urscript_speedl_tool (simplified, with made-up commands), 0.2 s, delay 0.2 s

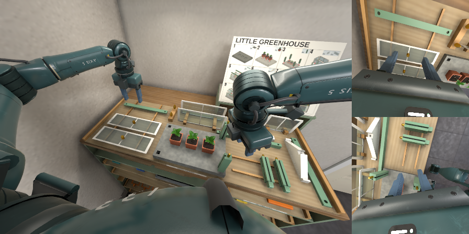R 208 321 207, 33 94 5, 14 0 -99, 37. L -203 344 479, 0 100 0, 96 0 -28, 64. Base. Camera 492, 0 70 72, 100 0 0

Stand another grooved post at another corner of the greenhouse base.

right: speedl(in_tool([0.095, 0.018, 0.054, -0.03, -1.01, -0.99]), a=5)
right: rq_move(169)
left: speedl(in_tool([0.000, 0.000, 0.000, 0.00, 0.00, 0.00]), a=5)
left: rq_move(107)
set_base([0.000, 0.000, 0.00])
